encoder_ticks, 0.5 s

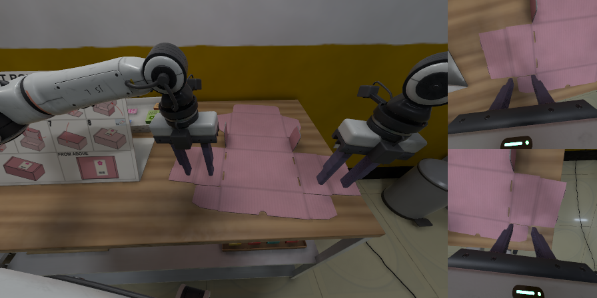R joints 98 51 -93 108 99 -87 51, 441 -205 810, 1 9 -100, 10 -99 -9, 50. L joints 87 42 -79 115 -88 94 -101, 406 134 809, 2 -9 -100, 11 -99 9, 50. Torso joints 201. Base. Head 12 46. Camera 149 16 1171, 68 14 -72, 20 -98 0
3169,2625,992,3274,3170,1053,2629,50,3040,2526,1153,3352,1052,3119,899,50,201,0,0,2048,2179,2570

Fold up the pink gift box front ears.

3138,2669,979,3356,3143,1076,2664,50,3005,2548,1136,3433,1025,3095,954,50,201,0,0,2048,2179,2570
